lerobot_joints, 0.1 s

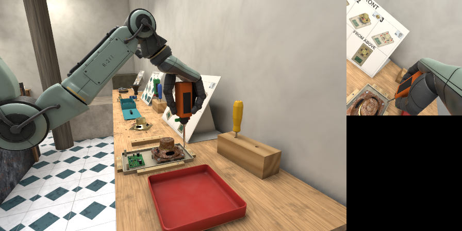R joints -29 14 118 -6 -95 7, 555 261 180, 1 0 -100, 94 34 1, 36, tips 20 27 148, 27 81 150, 5 83 150, -16 75 146. Torso joints 677. Base. Camera 514 -307 310, 1 97 -26, 100 -2 -4
{"j1.pos": -28.9, "j2.pos": 14.4, "j3.pos": 117.9, "j4.pos": -5.7, "j5.pos": -95.2, "j6.pos": 6.7, "grip.pos": 31, "thumb_x.pos": 19.6, "thumb_y.pos": 26.7, "thumb_z.pos": 148.1, "index_x.pos": 27.5, "index_y.pos": 80.5, "index_z.pos": 150.2, "middle_x.pos": 5.2, "middle_y.pos": 82.9, "middle_z.pos": 150.1, "ring_x.pos": -16.0, "ring_y.pos": 75.4, "ring_z.pos": 145.5, "t1.pos": 677.4, "forward.pos": 0.0, "left.pos": 0.0, "turn_left.pos": 0.0}

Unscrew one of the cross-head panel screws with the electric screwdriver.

{"j1.pos": -29.6, "j2.pos": 13.2, "j3.pos": 117.4, "j4.pos": -5.8, "j5.pos": -93.8, "j6.pos": 7.5, "grip.pos": 19, "thumb_x.pos": 22.2, "thumb_y.pos": 63.9, "thumb_z.pos": 136.0, "index_x.pos": 26.6, "index_y.pos": 55.2, "index_z.pos": 141.1, "middle_x.pos": 5.6, "middle_y.pos": 68.1, "middle_z.pos": 145.1, "ring_x.pos": -16.0, "ring_y.pos": 75.1, "ring_z.pos": 145.5, "t1.pos": 677.6, "forward.pos": 0.1, "left.pos": 0.0, "turn_left.pos": 0.0}
